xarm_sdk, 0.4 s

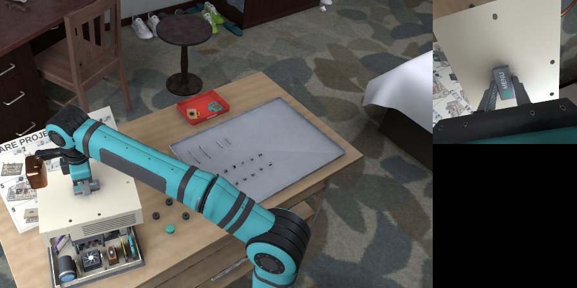R 637 83 307, 0 -1 -100, -80 60 0, 31. Camera -11 498 1216, 35 -60 -72, -83 -55 6
arm.set_servo_cartesian([636.6, 83.1, 307.3, -179.7, -0.2, -127.1])
arm.set_gripper_position(243)

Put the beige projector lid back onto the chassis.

arm.set_servo_cartesian([645.8, 108.9, 201.3, -180.2, 0.1, -124.8])
arm.set_gripper_position(152)
